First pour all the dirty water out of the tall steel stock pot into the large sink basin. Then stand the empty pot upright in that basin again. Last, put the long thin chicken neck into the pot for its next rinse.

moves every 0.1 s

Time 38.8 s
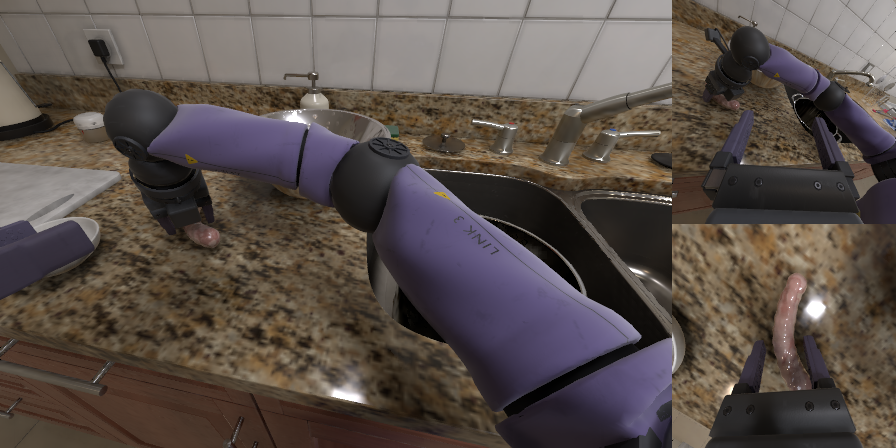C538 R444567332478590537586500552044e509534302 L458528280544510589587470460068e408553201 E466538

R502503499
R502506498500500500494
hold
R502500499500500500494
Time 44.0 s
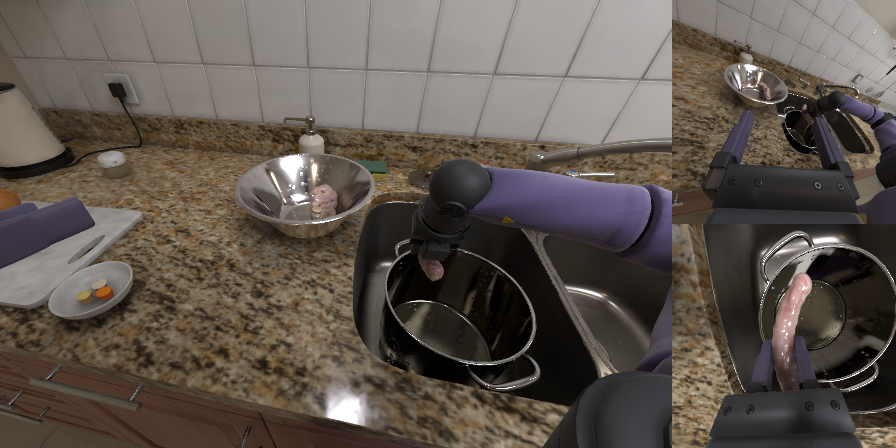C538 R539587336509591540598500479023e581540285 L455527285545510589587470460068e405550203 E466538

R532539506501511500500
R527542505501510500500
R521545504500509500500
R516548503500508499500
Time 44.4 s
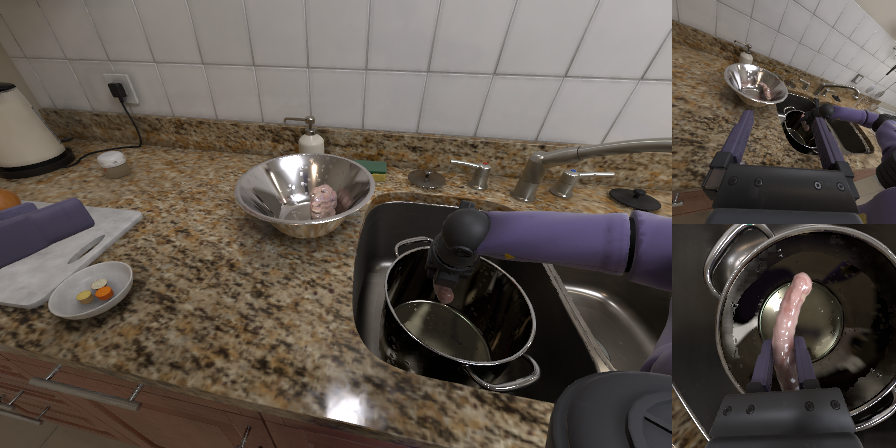C538 R551607339515591539594500465023e581541284 L455527285544510589587470460068e405550203 E466538

R510549501500505500500
R505549500500503500500
R502550499
R500550498e477520519
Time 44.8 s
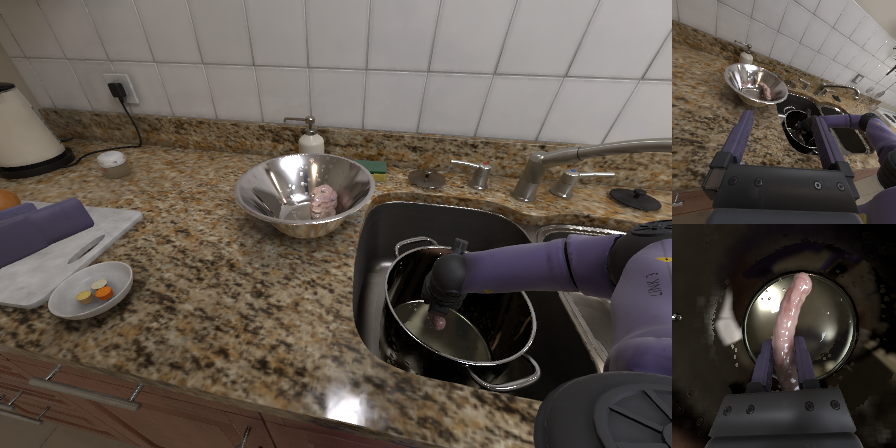C538 R553627339517591538592499461023e575548291 L455527285544510589587470460068e405550202 E466538

R500548498e475522517
R499545498501500500500e475525513
R499540497
R499532498
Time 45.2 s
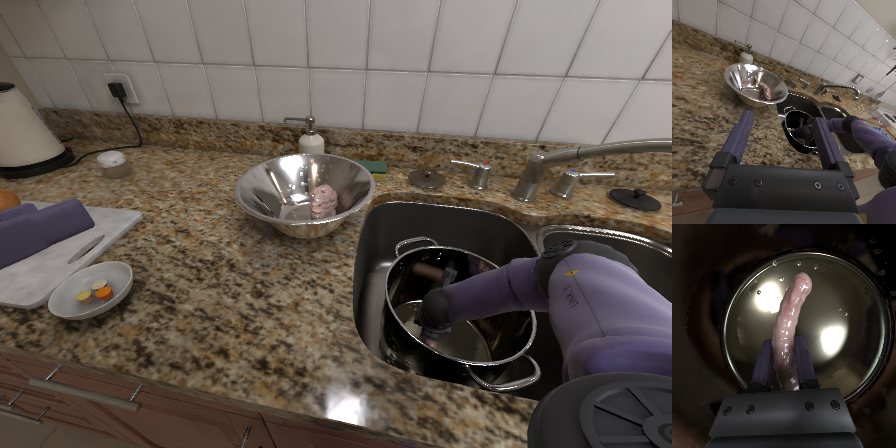C538 R553650339517591538592500461023e565558296 L455528285544510589587470460068e405550202 E466538

R499525498 L500499498
R499520498
R499513498
hold
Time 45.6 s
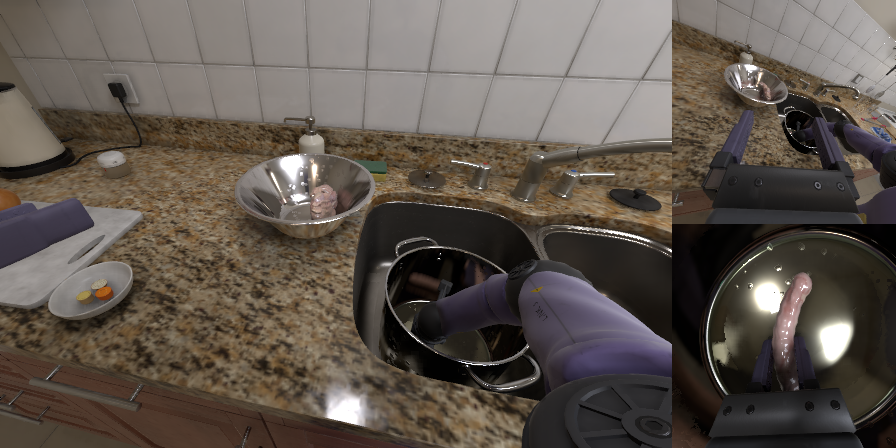C538 R553658339517591538592500461023e559566296 L455528285544510589587470460068e405550202 E466538

hold
hold
hold
hold
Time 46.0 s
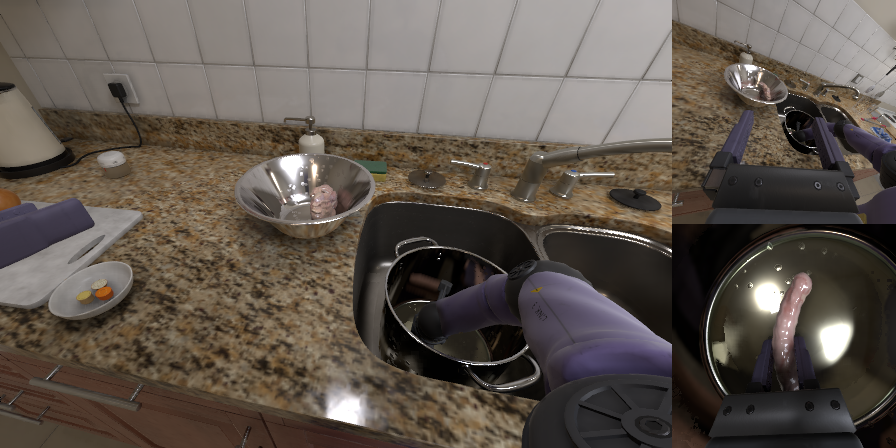C538 R553658339517591538592500461023e559566296 L455528285544510589587470460068e405550202 E466538

R498498499
hold
R499499498
hold
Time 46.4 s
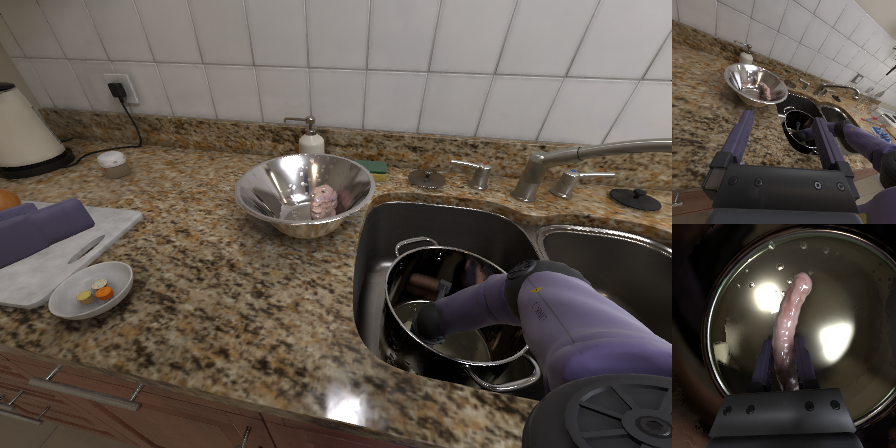C538 R553658339517591538592500461023e559566296 L455528285544510589587470460068e405550202 E466538

hold
R500499498500500500519
hold
hold
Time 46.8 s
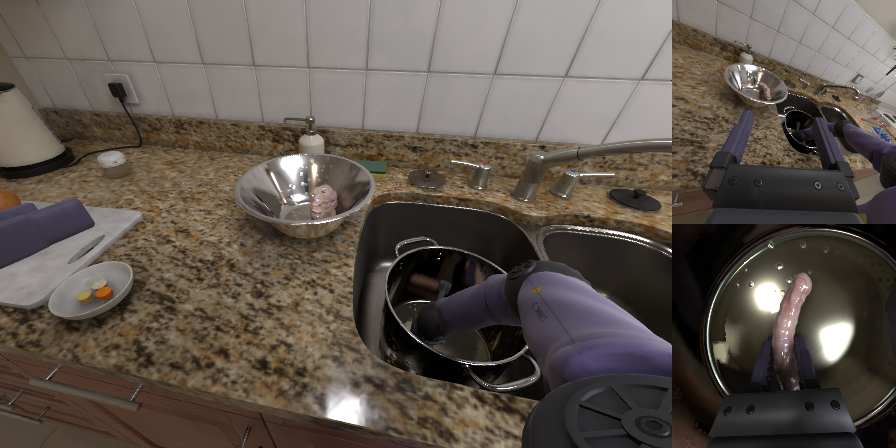C538 R553658339517591538592500461032e559566296 L455528285544510589587470460068e405550202 E466538

hold
hold
hold
R500496499500500500505
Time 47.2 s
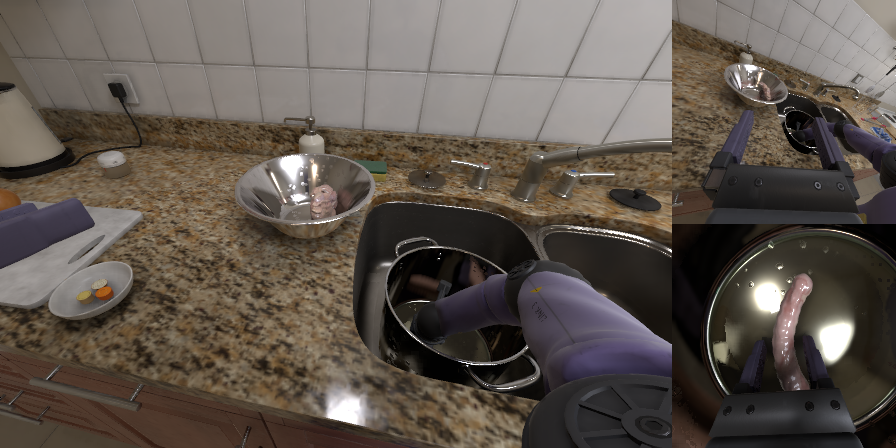C538 R553658339517591538592500461047e559566296 L455528285544510589587470460068e405550202 E466538

R500482499
R500467499500500500505
R500458499
R500453499500500500505
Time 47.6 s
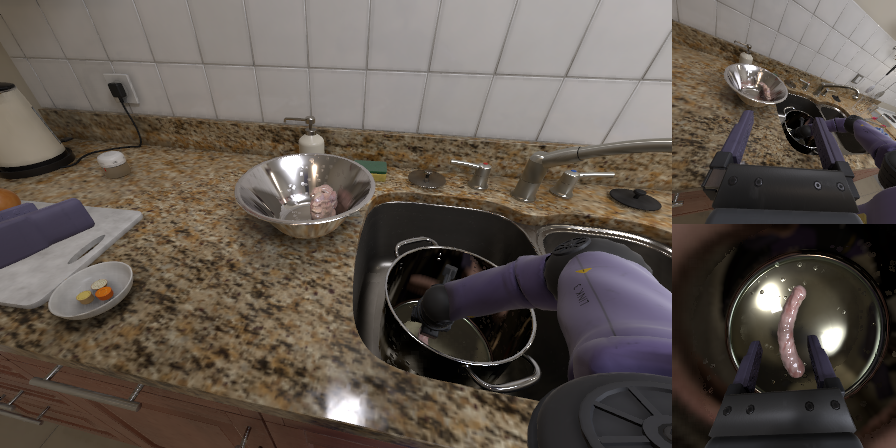C538 R553646339516591538592500461052e567557296 L455528285545510589587470460068e405550202 E466538

R500452499
R500452499500500500505
R500451499
R500451499500500500504
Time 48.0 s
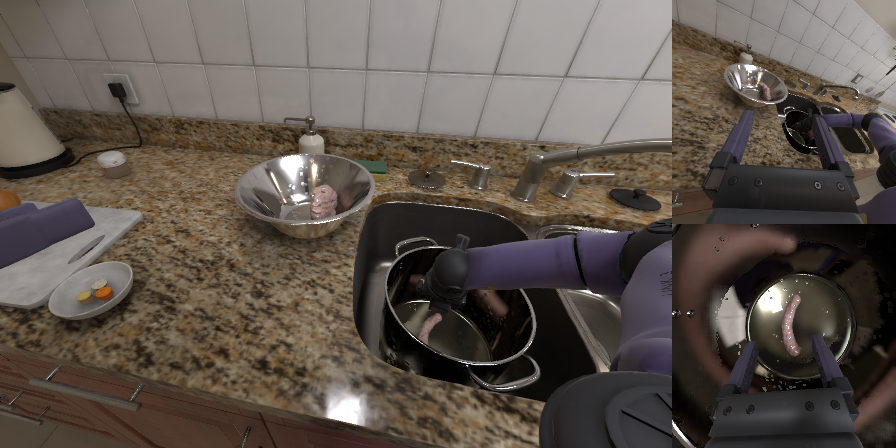C538 R552621339516591538592500461066e576546290 L455528285545510589587470460068e405550202 E466538

R500452498
R500452497
R499453495
R498455492
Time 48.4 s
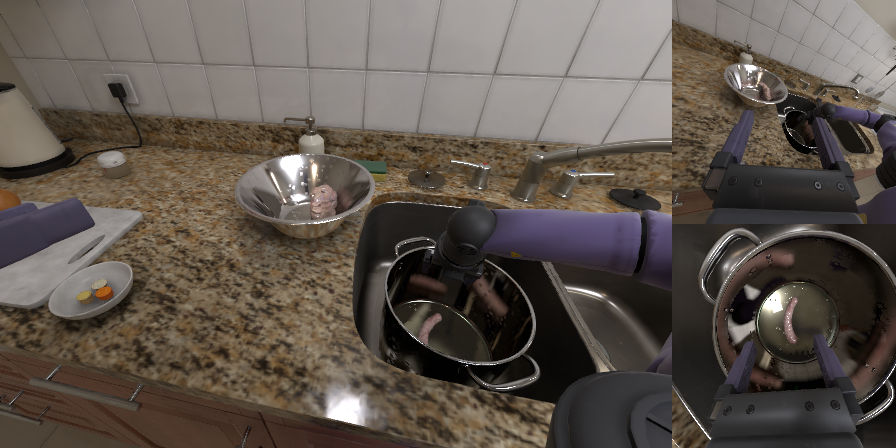C538 R552601337516591538592500461066e582541283 L455528285545510589587470460068e405550202 E466538

R498457489e507497490
R498462489e506500492
R499477493
R500492497
